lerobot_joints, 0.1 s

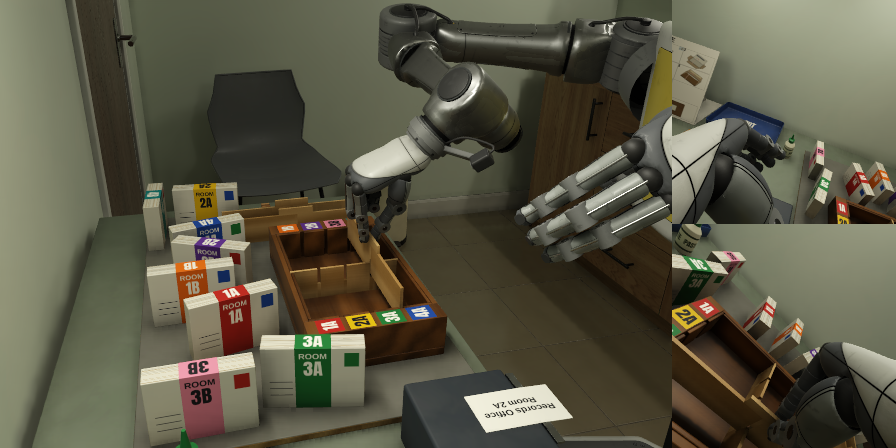R joints 88 36 -86 130 45 -95 97, 549 16 107, 13 -18 -98, 97 23 9, 0, tips 17 42 134, 18 55 136, 7 48 68, -11 46 60. L joints 56 146 -52 144 -79 23 -82, 392 324 290, 45 -59 -67, -73 -68 10, 104, tips 9 10 133, 25 -112 135, 6 -113 135, -11 -113 131. Torso joints 606. Base. Camera 598 803 484, 0 -91 -42, -100 0 0
{"right_j1.pos": 88.3, "right_j2.pos": 36.3, "right_j3.pos": -86.0, "right_j4.pos": 130.2, "right_j5.pos": 44.6, "right_j6.pos": -95.5, "right_j7.pos": 97.4, "right_grip.pos": 0, "right_thumb_x.pos": 17.1, "right_thumb_y.pos": 41.6, "right_thumb_z.pos": 134.1, "right_index_x.pos": 18.0, "right_index_y.pos": 55.2, "right_index_z.pos": 135.6, "right_middle_x.pos": 7.1, "right_middle_y.pos": 48.3, "right_middle_z.pos": 67.9, "right_ring_x.pos": -10.9, "right_ring_y.pos": 46.3, "right_ring_z.pos": 59.9, "left_j1.pos": 56.2, "left_j2.pos": 145.7, "left_j3.pos": -52.3, "left_j4.pos": 144.0, "left_j5.pos": -79.2, "left_j6.pos": 23.2, "left_j7.pos": -82.3, "left_grip.pos": 100, "left_thumb_x.pos": 8.8, "left_thumb_y.pos": 9.9, "left_thumb_z.pos": 133.1, "left_index_x.pos": 24.9, "left_index_y.pos": -112.4, "left_index_z.pos": 134.9, "left_middle_x.pos": 6.5, "left_middle_y.pos": -112.6, "left_middle_z.pos": 135.3, "left_ring_x.pos": -11.4, "left_ring_y.pos": -113.2, "left_ring_z.pos": 131.3, "t1.pos": 605.8, "forward.pos": 0.0, "left.pos": 0.0, "turn_left.pos": 0.0}

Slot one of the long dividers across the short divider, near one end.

{"right_j1.pos": 88.1, "right_j2.pos": 36.0, "right_j3.pos": -86.3, "right_j4.pos": 130.0, "right_j5.pos": 44.3, "right_j6.pos": -95.4, "right_j7.pos": 97.5, "right_grip.pos": 0, "right_thumb_x.pos": 20.5, "right_thumb_y.pos": 71.1, "right_thumb_z.pos": 120.3, "right_index_x.pos": 24.1, "right_index_y.pos": 25.4, "right_index_z.pos": 119.7, "right_middle_x.pos": 7.1, "right_middle_y.pos": 47.6, "right_middle_z.pos": 68.3, "right_ring_x.pos": -10.9, "right_ring_y.pos": 46.2, "right_ring_z.pos": 60.2, "left_j1.pos": 56.2, "left_j2.pos": 145.7, "left_j3.pos": -52.3, "left_j4.pos": 143.9, "left_j5.pos": -79.3, "left_j6.pos": 23.2, "left_j7.pos": -82.3, "left_grip.pos": 100, "left_thumb_x.pos": 8.8, "left_thumb_y.pos": 9.9, "left_thumb_z.pos": 133.1, "left_index_x.pos": 24.9, "left_index_y.pos": -112.5, "left_index_z.pos": 134.8, "left_middle_x.pos": 6.5, "left_middle_y.pos": -112.5, "left_middle_z.pos": 135.3, "left_ring_x.pos": -11.4, "left_ring_y.pos": -113.3, "left_ring_z.pos": 131.3, "t1.pos": 605.8, "forward.pos": 0.0, "left.pos": 0.0, "turn_left.pos": 0.0}
